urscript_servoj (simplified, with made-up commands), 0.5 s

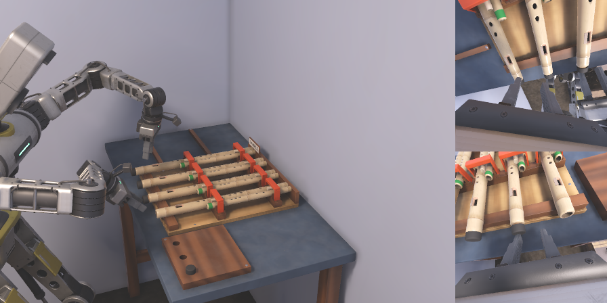R joints 84 -1 -107 107 -146 77 96, 397 130 50, 63 29 -72, 43 -90 0, 38. L joints 114 60 -113 103 -74 94 34, 397 306 149, -17 2 -98, -10 -100 -1, 40. Torso joints 357. Base. Camera 744 -1319 988, -4 89 -45, 100 4 0
right: servoj([1.4601, -0.0143, -1.8634, 1.8677, -2.5559, 1.3373, 1.6769])
right: rq_move(167)
left: servoj([1.9864, 1.0547, -1.9649, 1.7990, -1.2847, 1.6477, 0.6005])
left: rq_move(162)
set_torso([0.357])
set_base([0.000, 0.000, 0.0000])

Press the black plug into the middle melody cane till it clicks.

right: servoj([1.4737, -0.0208, -1.8709, 1.8300, -2.5654, 1.3203, 1.6868])
left: servoj([1.9819, 1.0514, -1.9663, 1.7902, -1.2849, 1.6454, 0.5941])
set_base([0.000, 0.000, 0.0001])
